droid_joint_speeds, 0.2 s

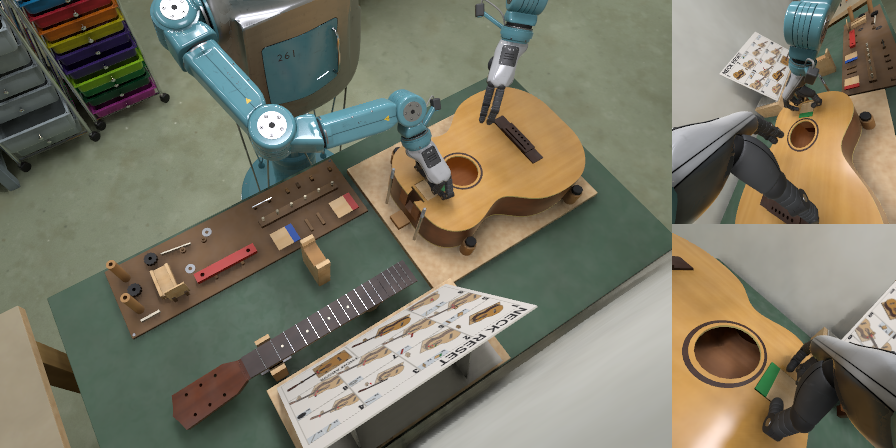R joints 80 -5 -86 74 37 -80 82, 535 115 111, 0 8 -100, 100 1 0, 29, tips 15 17 107, 16 77 108, 6 45 63. L joints 80 76 -63 113 95 -64 -9, 461 303 229, 0 0 -100, -71 71 0, 96, tips 15 12 123, 21 -106 124, 4 -106 125. Torso joints 319. Base. Camera 919 -389 1089, -38 24 -89, 52 85 0

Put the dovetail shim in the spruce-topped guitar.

[0.06, 0.03, 0.06, 0.07, 0.05, -0.08, -0.03, 0.65, 0.000, 0.000, 0.000, 0.000, 0.000, 0.000, 0.000, 0.000, 0.010, 0.00, 0.00, 0.00, 0.00, 0.00, 0.00, 0.00, 0.00, 0.000, 0.000, 0.000, 0.000, 0.000, 0.000, 0.000, 0.000, 0.000, 0.000, 0.000, 0.000, 0.00]
